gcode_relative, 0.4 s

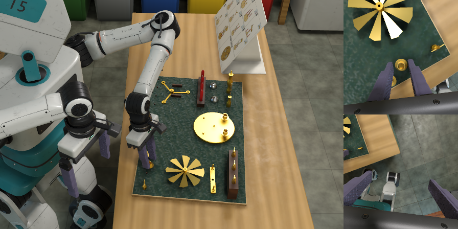R 398 -188 1197, 0 0 -100, 0 -100 0, 128. L 397 112 909, 14 0 -99, -1 -100 0, 34. Base. Camera 888 -716 2137, -31 62 -72, 88 47 2

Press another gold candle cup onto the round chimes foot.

T2 G91 G1 X0.2 Y-0.4 Z-4.0 A0.0 B0.0 C0.0 S0.0
